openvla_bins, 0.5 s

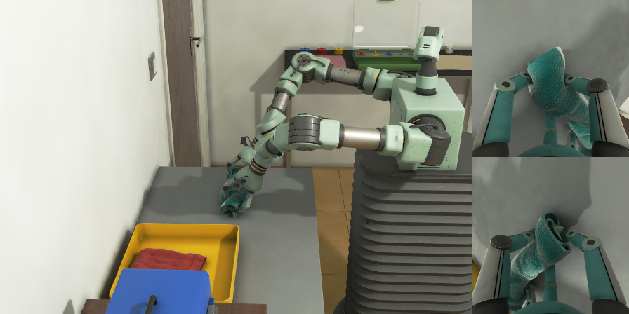R 5 83 2213, -48 76 43, 87 46 17, 31, tips 0 -28 147, 18 11 146, -19 11 146. L -6 158 2063, -48 77 42, -87 -46 -17, 36, tips 0 25 146, 22 -12 146, -24 -13 146. Base. Camera 1891, -2 -89 -45

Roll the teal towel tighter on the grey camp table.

131 128 128 125 147 90 53 128 128 128 128 128 128 128 128 128 131 129 128 126 147 90 63 128 128 128 128 128 128 128 128 128 128 128 128
